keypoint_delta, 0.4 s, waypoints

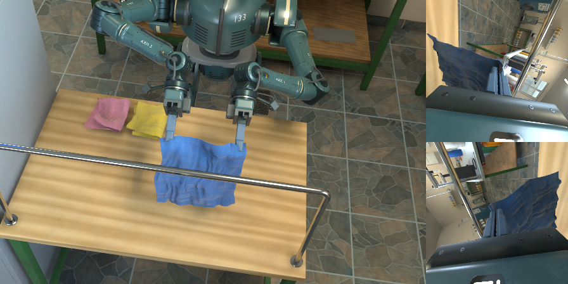R -43 1052 819, -9 46 -88, 4 89 46, 2. L 143 1057 802, -10 47 -88, -5 -88 -46, 2. Base. Camera 2210, 6 79 61, 100 -7 0

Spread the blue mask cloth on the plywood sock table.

R499499501501504503501496499 L499499501501504503501496499 B499499500
